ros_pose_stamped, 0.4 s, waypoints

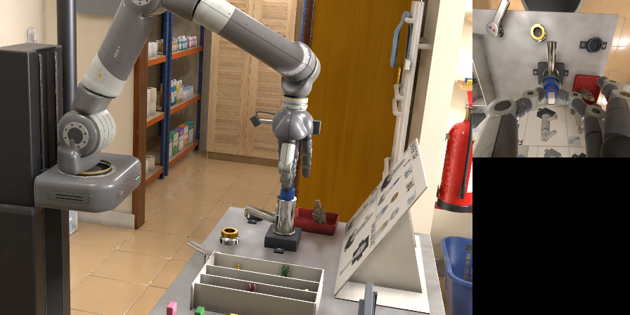R 589 -43 167, 0 0 -100, 10 99 0, 21, tips 0 -23 175, 30 94 176, 0 21 178, -30 95 176. Camera 648 -1448 604, -13 95 -27, 99 15 6
pose: {position: {x: 0.5891, y: -0.0425, z: 0.1674}, orientation: {x: -0.052, y: -0.999, z: 0.000, w: 0.001}}
gripper: {position: 0.0210}
thumb: {thumb_x: 0.0000, thumb_y: -0.0232, thumb_z: 0.1753}
index: {index_x: 0.0303, index_y: 0.0940, index_z: 0.1762}
middle: {middle_x: 0.0000, middle_y: 0.0211, middle_z: 0.1776}
ring: {ring_x: -0.0303, ring_y: 0.0947, ring_z: 0.1764}

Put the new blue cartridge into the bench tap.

pose: {position: {x: 0.5880, y: -0.0430, z: 0.1588}, orientation: {x: -0.052, y: -0.999, z: 0.000, w: 0.000}}
gripper: {position: 0.0060}
thumb: {thumb_x: 0.0000, thumb_y: -0.0158, thumb_z: 0.1727}
index: {index_x: 0.0303, index_y: 0.0941, index_z: 0.1761}
middle: {middle_x: 0.0000, middle_y: 0.0095, middle_z: 0.1738}
ring: {ring_x: -0.0303, ring_y: 0.0949, ring_z: 0.1760}
